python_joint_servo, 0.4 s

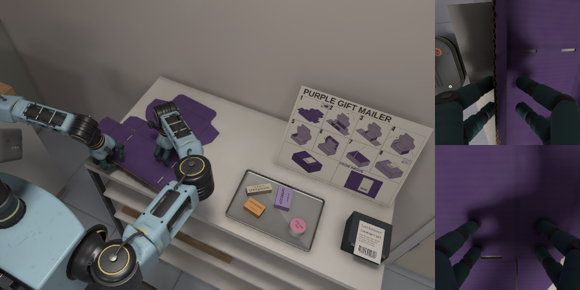R joints 87 12 -102 64 93 -77 60, 547 -49 17, 0 0 -100, 99 -14 0, 70, tips 19 -43 131, 19 43 131, -19 43 131, -19 -43 131. L joints 81 45 -93 124 65 -81 -106, 420 108 49, 26 -4 -97, 96 -13 26, 21, tips 19 17 131, 19 -20 131, -19 -20 131, -19 19 131. Torso joints 635. Base. Camera -44 -490 1029, 56 24 -80, 44 -90 3
right.servo_j([1.519, 0.213, -1.783, 1.123, 1.624, -1.347, 1.046])
right.gripper.move(0.070)
right.move_thumb(0.019, -0.043, 0.131)
right.move_index(0.019, 0.043, 0.131)
right.move_middle(-0.019, 0.043, 0.131)
right.move_ring(-0.019, -0.043, 0.131)
left.servo_j([1.422, 0.782, -1.631, 2.164, 1.139, -1.411, -1.851])
left.gripper.move(0.021)
left.move_thumb(0.019, 0.017, 0.131)
left.move_index(0.019, -0.020, 0.131)
left.move_middle(-0.019, -0.020, 0.131)
left.move_ring(-0.019, 0.019, 0.131)
torso.move(0.635)
base.move(0.000, 0.000, 0.000)

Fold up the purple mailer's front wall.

right.servo_j([1.503, 0.205, -1.790, 1.110, 1.619, -1.333, 1.034])
right.gripper.move(0.069)
right.move_thumb(0.019, -0.043, 0.130)
left.servo_j([1.412, 0.786, -1.636, 2.144, 1.160, -1.410, -1.878])
left.gripper.move(0.014)
left.move_thumb(0.019, 0.009, 0.131)
left.move_index(0.019, -0.021, 0.131)
left.move_middle(-0.019, -0.021, 0.131)
left.move_ring(-0.019, 0.012, 0.131)
